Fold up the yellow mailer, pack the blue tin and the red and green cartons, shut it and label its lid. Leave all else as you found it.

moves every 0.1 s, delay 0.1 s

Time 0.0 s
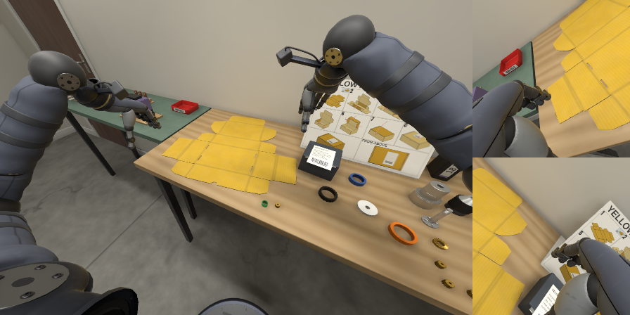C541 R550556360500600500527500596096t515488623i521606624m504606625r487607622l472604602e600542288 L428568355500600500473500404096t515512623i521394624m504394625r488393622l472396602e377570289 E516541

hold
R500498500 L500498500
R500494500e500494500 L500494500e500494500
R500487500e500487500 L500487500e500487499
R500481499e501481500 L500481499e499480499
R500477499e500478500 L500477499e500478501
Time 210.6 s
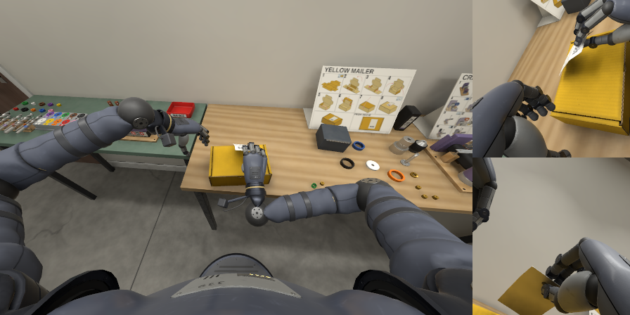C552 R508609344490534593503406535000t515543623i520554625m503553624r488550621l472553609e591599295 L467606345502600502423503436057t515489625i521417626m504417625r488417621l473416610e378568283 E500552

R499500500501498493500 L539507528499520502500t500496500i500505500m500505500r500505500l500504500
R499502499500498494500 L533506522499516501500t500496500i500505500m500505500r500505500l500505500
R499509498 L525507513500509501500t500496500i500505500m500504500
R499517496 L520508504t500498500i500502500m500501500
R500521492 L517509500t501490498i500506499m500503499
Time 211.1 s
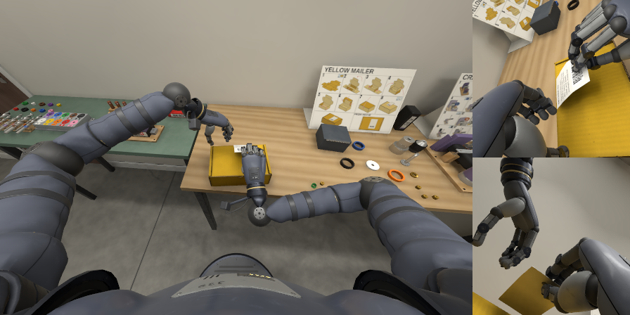C552 R508612343491534593493406534000t515543623i520554625m503553624r488550621l472553609e592597296 L484610356498600499408498460044t515483625i521424626m504424625r488424622l473422609e398571302 E500552

R500521489e496509495 L518508499t500499500i500501500m500501500
R501520489i500491496r500499500l500499500 L518508500
R501518491 L517508501500500500500
R500511495 L521508500i500499500
L526508500
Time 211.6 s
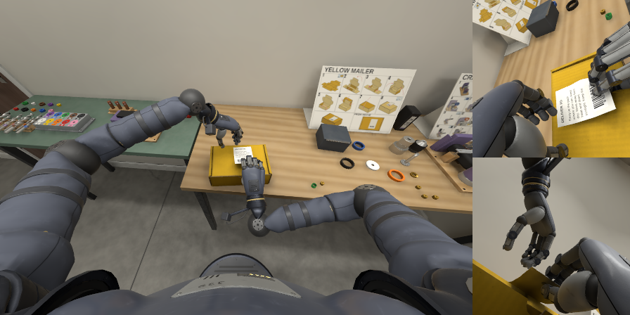C552 R508622339491534593493406534000t515543623i521554625m503553624r488549621l472552609e591603292 L494614357498600499408498460041t515482625i521426626m504425625r488424622l473422609e405574306 E500552

L528509500
L527509500e520502508
L520511500
L512513500
L504517500
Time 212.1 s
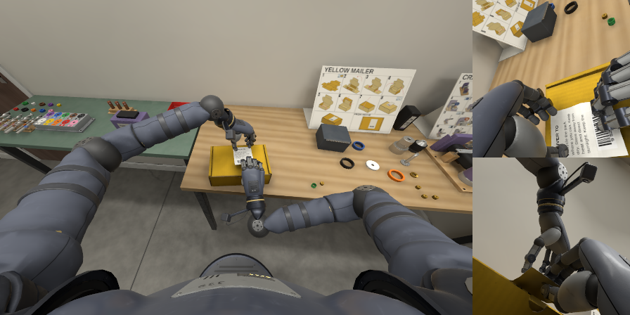C552 R508622339491534593493406534000t515543623i521554625m503553624r488549621l472552609e590603292 L507620357498600499408498460042t515482625i521425626m504425625r488424622l473422609e415576310 E500552

L500517500
L499511500
Li500499500
hold
L499505500
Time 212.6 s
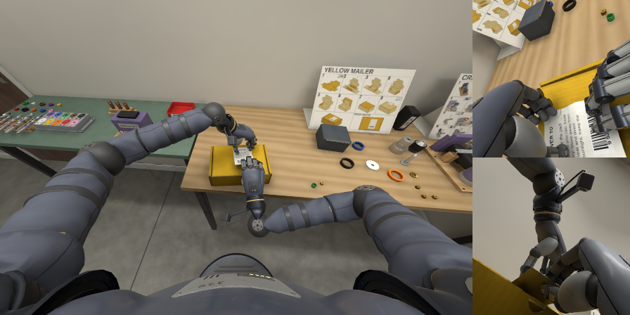C552 R508622339491534594493406534000t515543623i521554625m503553624r488549621l472552609e590603292 L508624357499600500408499460041t515482625i521426625m504426625r488424622l473423609e417579310 E500552

Rm501494497 Li500498500m500498501
hold
Rt500505498i500496498m501497498
R500498500t500501500i500501500m499500500 Lt500499500
R500497501t500498500i500502500m499502500r500502500l500502500 Li500497501
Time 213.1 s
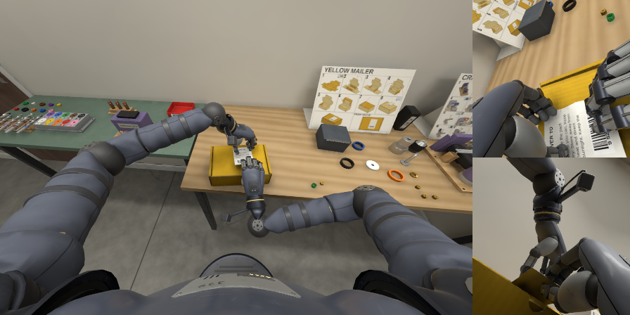C552 R508622339491534594493406534000t515542624i521554624m504553624r488549621l472552609e590603292 L508624357499600500408499460041t515482625i521426625m504426625r488424622l473423609e417579310 E500552

R500497501t500497500i500503500m499503500r500503500l500503500 Lm499497502
R500497501t500499500i500501500m500501500r500502500l500502500
R500497501t500499500i500502500m500502500r500502500l500502500 Li501497501
R500497501t500491500i500508501m500508501r500507499l500508500
R500498501t501489500i500507501r500513500 Lm500496501
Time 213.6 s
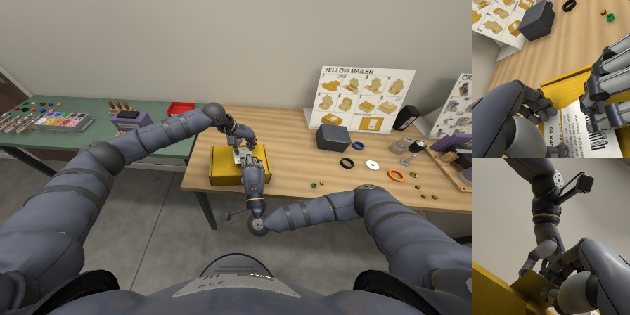C552 R508620339491534594493406534003t515539624i521557624m503556624r488551621l473555609e591603293 L508624357499600500408499460041t515481625i521425626m504426625r488424622l473423609e417579310 E500552

R501498501t501488500i500506501m501507501l499510500 L499506500499500501500
Rt501491499r500508501l500507500 Li500497500
R500500501t500494500
Ri500501500
Rt499500500
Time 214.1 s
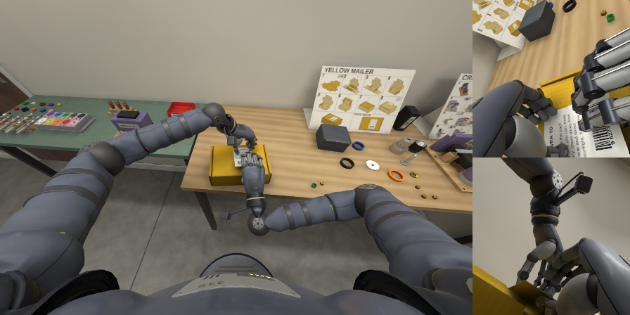C552 R508619340491534594493406534025t515524624i521564626m504565625r488565621l473567609e591602293 L508624357500600500408500460041t515481625i521425625m504425625r488424622l473423609e417579309 E500552

R501501498t500502500 Lm500496502
R501501497t500503500
R501500496t500504500
R501499495t500504500 Lm500495502
R500500494t500505500
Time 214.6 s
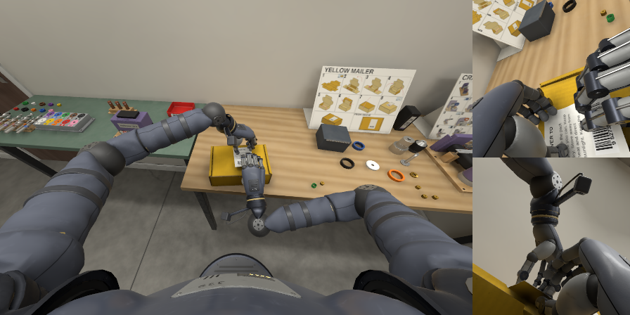C552 R508620338491534594493406534024t515525625i521565626m504565625r488565621l473567609e591603292 L508624357500600500408500460041t515481625i521425625m504426625r488424622l473423609e417579309 E500552

R500500494 L499505500
R500499494500500500500t499505499
R500499494 Lm500494502
R500499493t500504499e499500501
R501500496t500501500
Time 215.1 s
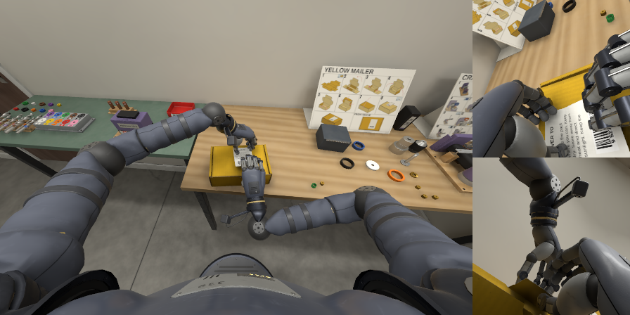C552 R508620336491534594493406533020t515530624i521565626m504565625r488565621l473567609e591603292 L508624357499600500408500460041t515481625i521424626m504425625r488424622l473423609e417579309 E500552

Rt500499500
Li500499500
hold
Li499500500m499494502
hold
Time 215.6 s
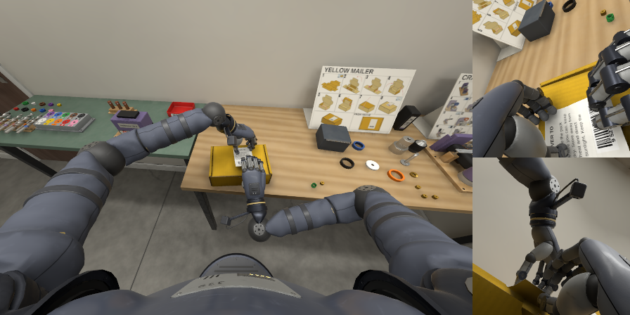C552 R508619336491534594493406533020t514529624i521565626m504565625r488565621l473567609e591603292 L508624357499600500408500460042t515481625i521424625m504425625r488424622l473423609e417579310 E500552

hold
R500501502 Li500501500
hold
Lm500494502
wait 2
R502499489 Li501502500
R504497478e507511484
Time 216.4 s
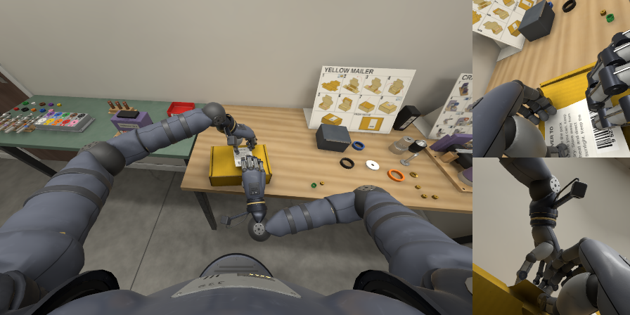C552 R508619336491534594493406533020t514529624i521565626m504565625r488565621l473567609e591603292 L508624357499600500408500460042t515481625i521424625m504425625r488424622l473423609e417579310 E500552

R511494478e514508482
R518490486
R530485494
R539481497
R543479497e541471486 Li499501500
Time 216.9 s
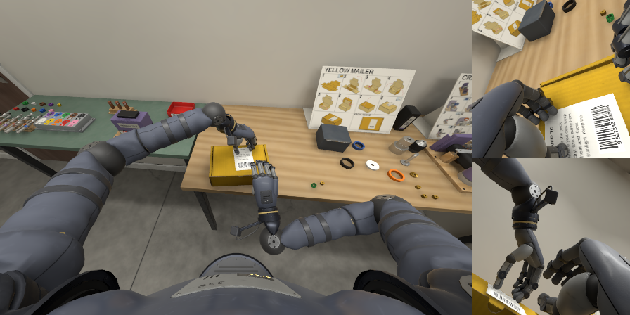C552 R518614327491534594493406534020t515529624i521565626m504565625r488565621l473567609e600603286 L508624357499600500408500460041t515481625i522425626m504425625r488424622l473423609e417579310 E500552

R542479497t500496500i500504500m500504500r500504500l500503500e539468485 L499504500
R539482502e536468483 L499496500
R537486506t501496500m500504500r500504500l500504500e533469480 L499488499
R536487508t501495500i500505500m500505500r500505500l500505500e530469478 L500487491i500499500m500498500
R536487507e527469476 L501492482m500504499
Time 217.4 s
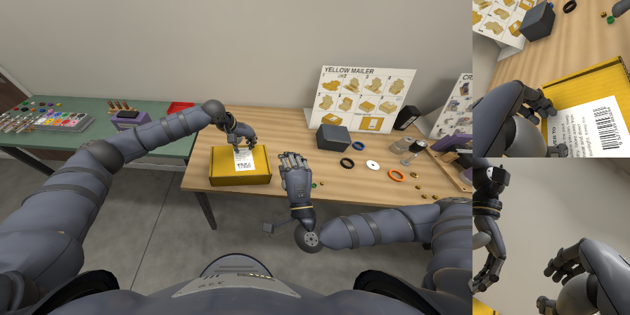C552 R539604327491534593493406534028t515525624i521568626m504569625r488569621l473571609e620587276 L507621356499600500408499460043t515481625i521426625m504419627r488424622l473423609e416578309 E500552

R536487506t500493500i500507500m500506500r500507500l500506500e525468474 L501500480m500505499
R535487506t500496500i500503500m500503500r500503500l500503500 L501506482m500504499
R529489506t500494500i500505500m500505500r500505500l500506500 L500512489t500501500
R522492505 L500516495
R512496503 L500512499
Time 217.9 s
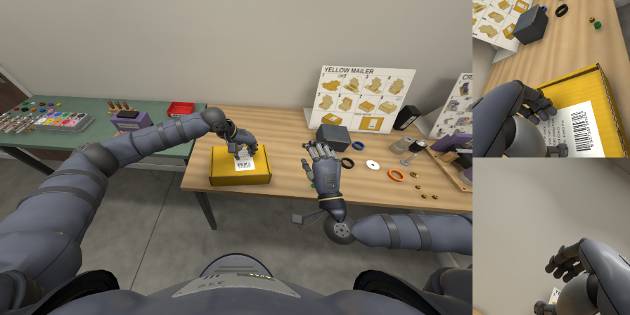C552 R556598331491534594493406534043t515518624i521576626m504576625r488576621l473579609e633571263 L508623348498600500408498460042t515481625i521425625m504424626r488424622l473423609e413579308 E500552

L499504499
L499496498
L500488496
L501486490
L501491483
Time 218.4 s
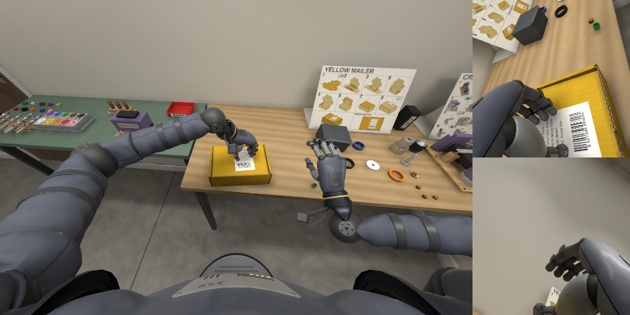C552 R558597331491534594493406534047t515516624i521578626m504577625r488578621l473581609e634568259 L508621347499600500408498460042t515482625i521425625m504424625r488424622l473423609e413579307 E500552

L500499482e494498498
L500506485
L500513492
L500517496
L500512499
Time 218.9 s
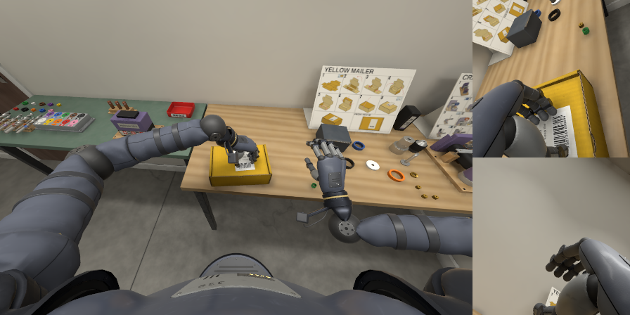C552 R558597331491534594493406534047t515516624i521578626m504577625r488578621l473581609e634568260 L508624340498600500408498460042t515482625i521425625m504424625r488424622l473423609e411579307 E500552

hold
hold
hold
L499490499i501499500m501499501
L498476499i501498500m501498501r500499500l500499500
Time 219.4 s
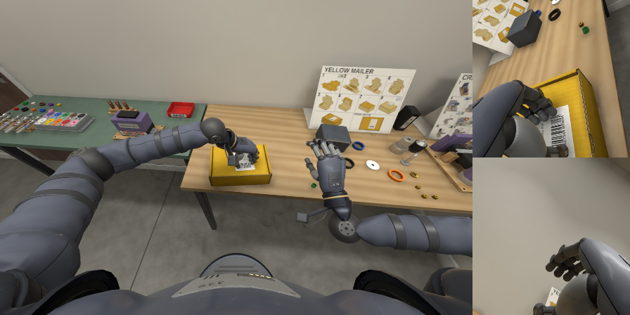C552 R558597331491534594493406534047t515516624i521578626m504577625r488578621l473581609e634568260 L509624340499600500408499460042t515482625i521425625m504425625r488424622l473423609e411581306 E500552

L495469500500498500500
L488475498500496500500t500502500i500498500m500498500r500498500l500497500
L477481497500494499500l500498500
L467485496501491499500t500504500i500497500m500497500r500497500l500497500
L453488494501486499500t500504500i500496500m500497500r500496500l500497500
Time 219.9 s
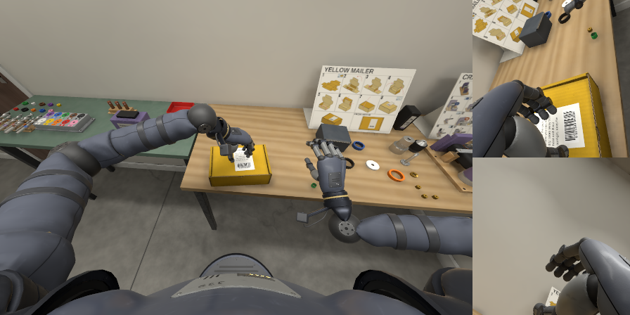C552 R558597331491534594493406534047t515516624i521578626m504577625r488578621l473581609e634568260 L501612339500600500411500454046t515483625i521423625m504422626r488422621l473420609e406575306 E500552

L442489493501483498500l500497500e450490466
L436489492502482498500t500505500i500495500m500495500r500495500l500497500e447486458
L435489492502481498500t500503500i500497500m500497500r500497500l500497500
L436490492501481498500t500506500i500494500m500494500r500494500l500496500
L439490492501482498500t501503500i500497500m500497500r500497500l500496500
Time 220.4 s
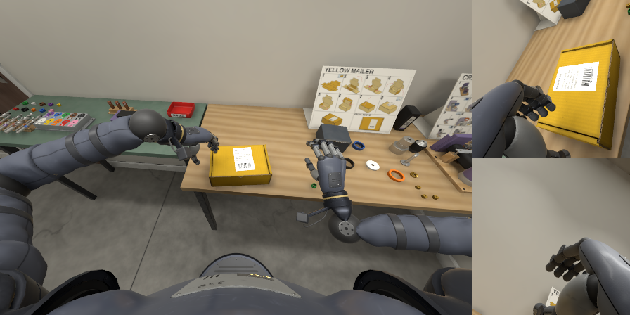C552 R558597331491534594493406533047t515516624i521578626m504577625r488578621l473581609e634568260 L470606335503600504431505428057t514489625i521417625m504417626r488417622l473415609e381570286 E500552

L450491494501486499500t501506500i500495500m500495500r500495500
L463494496501490500500
L480497498500494500500t500503500
Ll500499500
hold
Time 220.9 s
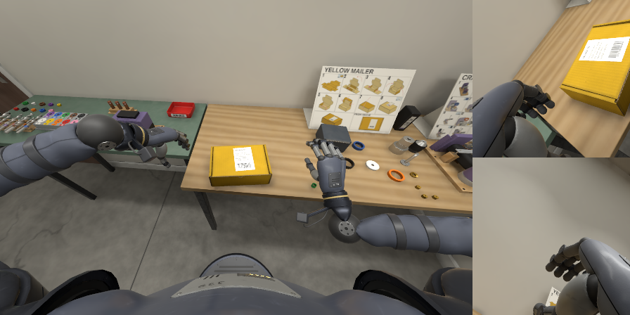C552 R558597331491534594493406533047t515516624i521578626m504577625r488578621l473581609e634568260 L450602332504600506447507416068t515495625i522411625m504412626r488411622l473411609e368563266 E500552

Ll500498500
hold
hold
hold
L500501500
hold
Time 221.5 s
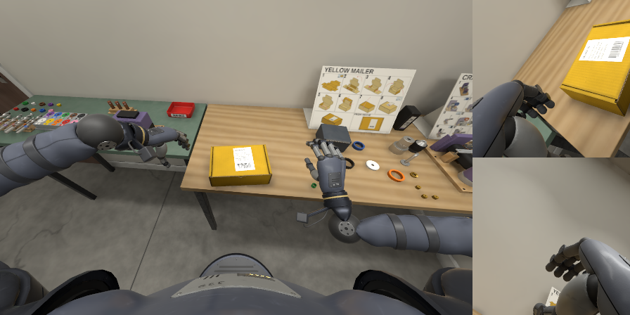C552 R558597331491534594493406534047t515516624i521578626m504577625r488578621l473581609e634568260 L450602332504600506447507416069t515495625i522411625m504412626r488411622l473411609e368563266 E500552

hold
hold
hold
hold
hold
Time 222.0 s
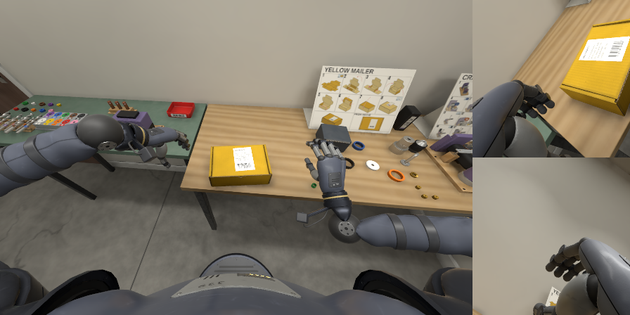C552 R558597331491534594493406534047t515516624i521578626m504577625r488578621l473581609e634568260 L450603332504600506446507416069t515495625i522411625m504412626r488411622l473411609e368563266 E500552

hold
hold
hold
hold
hold
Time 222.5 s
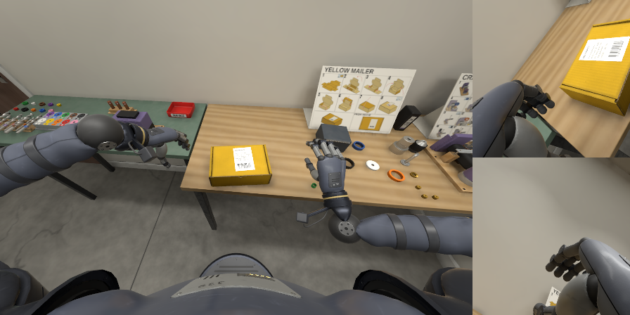C552 R558597331491534594493406534047t515516624i521578626m504577625r488578621l473581609e634568260 L450603332504600506446507416069t515495625i522411625m504412626r488411622l473411609e368563266 E500552

done
